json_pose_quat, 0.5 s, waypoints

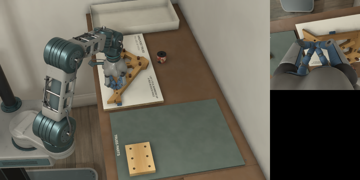R 403 241 94, 1 0 -100, 70 71 1, 7, tips 0 -13 157, 14 0 157, 0 14 157, -13 0 157. Base. Camera 472 -750 1115, 1 68 -73, 100 -3 -2
{"arm": {"position": [0.403, 0.241, 0.094], "rotation": [0.005, 0.381, 0.925, 0.005], "gripper": 0.007, "thumb": [0.000, -0.013, 0.157], "index": [0.014, 0.000, 0.157], "middle": [0.000, 0.014, 0.157], "ring": [-0.013, 0.000, 0.157]}, "base": [0.000, 0.000, 0.000]}

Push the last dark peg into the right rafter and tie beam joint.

{"arm": {"position": [0.402, 0.241, 0.083], "rotation": [0.000, 0.381, 0.925, 0.000], "gripper": 0.000, "thumb": [0.000, 0.007, 0.146], "index": [-0.017, 0.000, 0.136], "middle": [0.000, -0.018, 0.136], "ring": [0.017, 0.000, 0.135]}}
